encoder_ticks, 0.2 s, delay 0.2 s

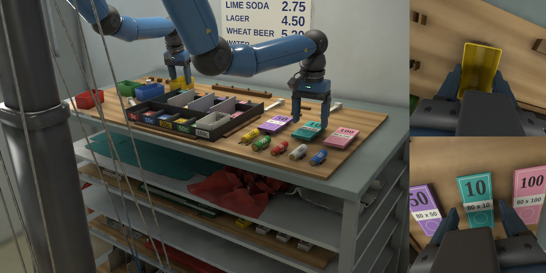R joints 24 16 78 0 -94 -25, 498 -400 56, 0 0 -100, 3 -100 0, 76. L joints 1 32 52 -1 -74 9, 656 227 57, 18 3 -98, 16 -99 0, 57. Torso joints 828. Base. Camera -600 -883 514, 72 58 -39, 61 -79 -5
2317,2235,2930,2046,977,1759,76,2055,2413,2644,2031,1202,2148,57,828,0,0,2048

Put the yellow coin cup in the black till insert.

2318,2234,2932,2046,977,1758,76,2049,2389,2770,2031,1102,2151,53,828,0,0,2048
